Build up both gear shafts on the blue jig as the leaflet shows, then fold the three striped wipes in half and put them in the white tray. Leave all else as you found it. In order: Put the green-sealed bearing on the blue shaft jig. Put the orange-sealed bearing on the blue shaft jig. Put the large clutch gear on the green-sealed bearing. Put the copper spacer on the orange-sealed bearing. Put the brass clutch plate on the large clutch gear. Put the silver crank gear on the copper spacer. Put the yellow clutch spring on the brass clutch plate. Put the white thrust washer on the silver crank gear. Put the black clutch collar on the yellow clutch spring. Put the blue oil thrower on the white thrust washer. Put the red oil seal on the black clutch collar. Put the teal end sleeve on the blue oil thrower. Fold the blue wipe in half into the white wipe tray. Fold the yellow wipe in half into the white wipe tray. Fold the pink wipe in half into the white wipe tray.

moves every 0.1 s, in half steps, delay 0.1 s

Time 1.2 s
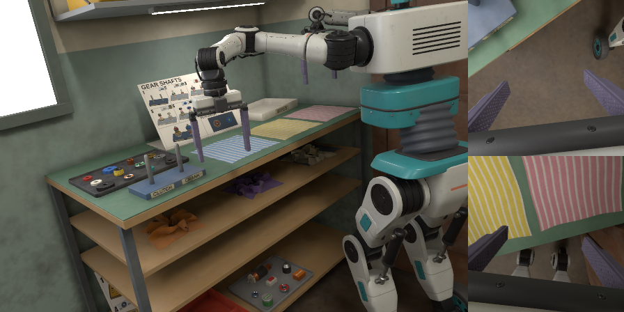C518 R583562659500600500595500532128e655512644 L481581506500600500595500532128e508507577

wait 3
L501498501499498499500
L503496503497496497500
L504494504494496497500
L504492504493496496500
L507490504491496495500
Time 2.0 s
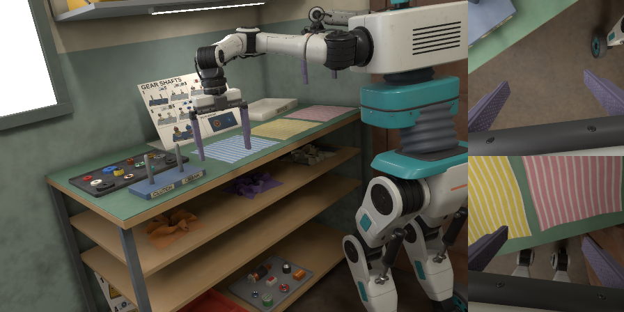C518 R583562659500600500595500532128e655512644 L482580507503600495593499536128e509508579

L509490505490494493500e512520522
L510490507490492493500e512526522
L510490510487490493500e515524522
L513488510486488492500e519526529
L514486511483488492500e521530528
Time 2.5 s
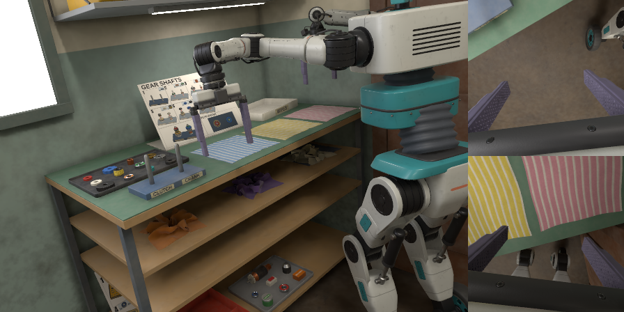C518 R583562659500600500595500532128e655512644 L485577509510598485590498543128e513515586

L517486511481488491500e523530528
L520486514480486492500e528538532
L522486515477484492500
L525488515474484492500
L526488516471482492500
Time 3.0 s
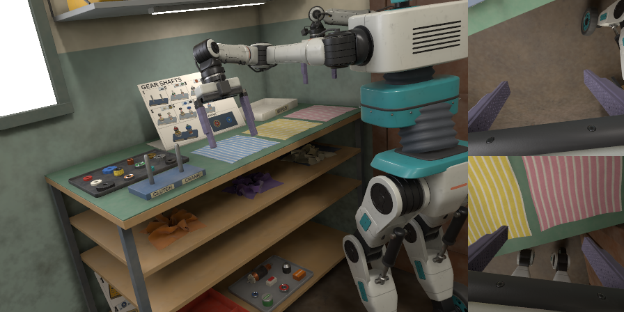C518 R583562659500600500595500532128e655511644 L491573514522591464582503557128e522525594

L529486516467482494500
L530484515465484497500
L526480511460486501500e550566520
L514470508458492504500e550568514
L497456506454502508500e551568507
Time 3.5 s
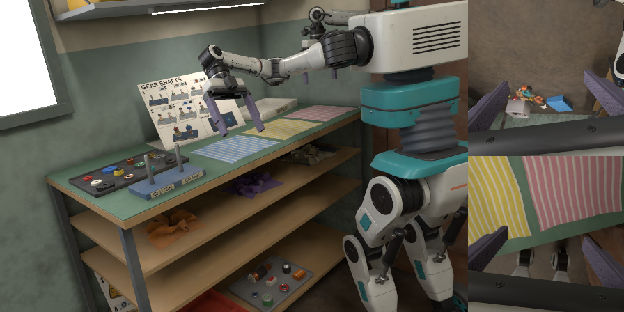C518 R583562659500600500595500532128e655512644 L497567517527575439575524562128e535542601

L472436504451516511500e552568503
L451420509449530513500e545560496
L437408520452540513500e541556492
L435402537454544511500e538552489
L438400557452546510500e539550485
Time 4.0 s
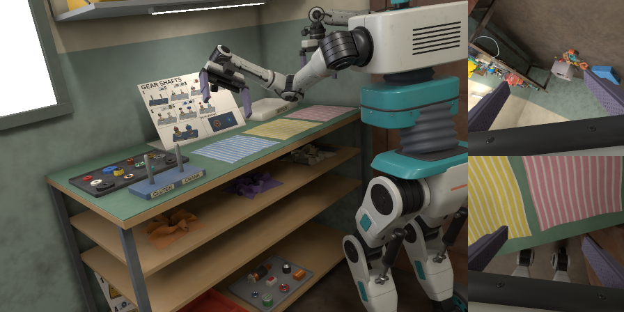C518 R583562659500600500595500532128e655512644 L484545522496540408582554520128e548558600

L442400580449546507500e542552482
L451404602449548507500e543552477
L463412624446548507500e549552474
L477420644446550507500e551550472
L495432663446550507500e553550467
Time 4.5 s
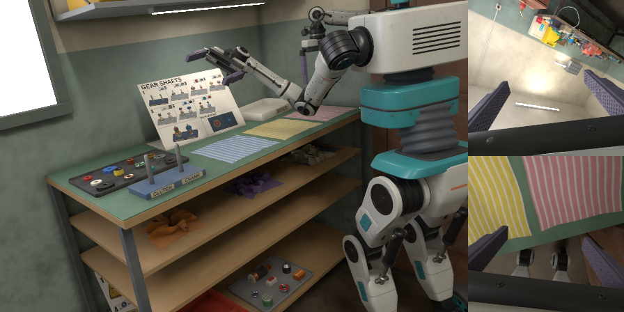C518 R583562659500600500595500532128e655512644 L472519553451492413571554455128e561572594

L514446678445550509500e554548463
L534460691444552507500e555544459
L554470696444548505500e548540458
L568474685438536502500e527532462
L565470652432516499500e495524470
